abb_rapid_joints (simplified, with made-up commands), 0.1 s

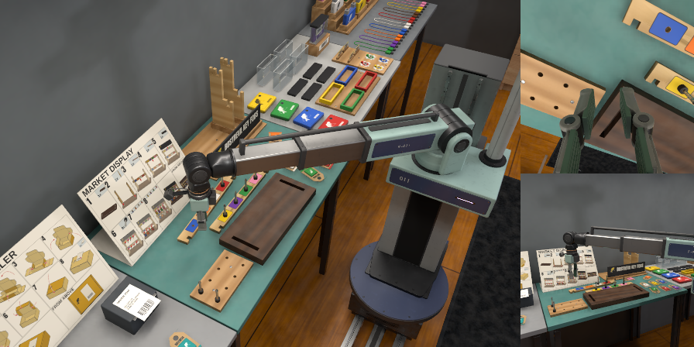R joints 43 94 186 178 0 -94 17, 652 -559 948, -1 -1 -100, -86 -50 1, 26. Torso joints 626. Base. Camera 1497 107 2148, -64 -35 -68, -48 87 0
MoveAbsJ [42.7,94.2,185.6,178.3,-0.5,-94.2,17.0], v10, fine, tool0;
g_MoveTo 26.0;
Set_torso [625.5];
Set_base [0.0,0.0,0.0];

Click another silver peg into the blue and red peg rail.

MoveAbsJ [37.8,93.7,199.9,192.8,-0.2,-93.6,21.9], v600, fine, tool0;
Set_base [-0.1,0.0,0.0];
